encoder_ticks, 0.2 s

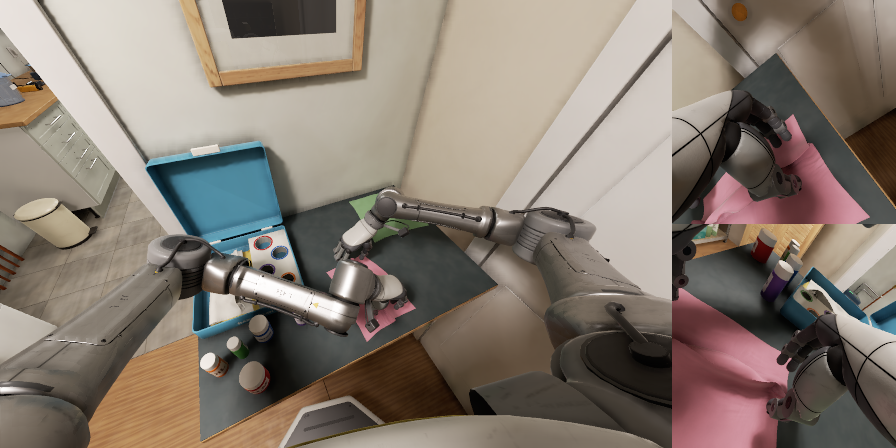R joints 46 54 -58 108 97 -61 -54, 538 -161 51, 0 2 -100, -23 97 2, 46, tips 14 20 134, 25 82 135, 6 82 135, -11 83 131. L joints 65 14 -96 114 28 -53 52, 369 -209 46, 0 -1 -100, -21 98 -1, 47, tips 13 -19 134, 25 -82 135, 7 -82 135, -12 -83 131. Torso joints 813. Base. Head -12 46. Camera 135 -18 662, 68 -14 -72, -20 -98 0
2575,2663,1389,3274,3150,1353,1439,46,14,20,134,25,82,135,6,82,135,-11,83,131,2789,2208,951,3341,2367,1443,2637,47,13,-19,134,25,-82,135,7,-82,135,-12,-83,131,813,0,0,2048,1916,2569

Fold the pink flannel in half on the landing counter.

2582,2669,1398,3278,3168,1341,1432,48,14,19,134,25,83,135,6,83,135,-11,83,131,2799,2206,958,3349,2378,1434,2640,47,14,-19,134,25,-82,135,7,-82,135,-12,-83,131,812,0,0,2048,1916,2569
